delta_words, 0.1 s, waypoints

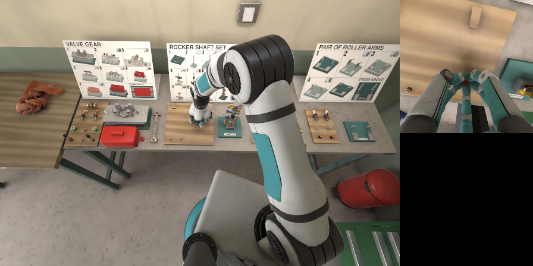R 4 832 470, -1 100 0, 71 0 -71, 10, tips 0 -12 145, 11 -4 146, 8 10 145, -8 11 146, -13 -4 146. Base. Camera 1705, 0 90 44, 100 0 0

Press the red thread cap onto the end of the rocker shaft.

R right 13 up 101 near 1 cw 6 close 10t500509495i487505492m492489492r507488492l513505492 B500500500
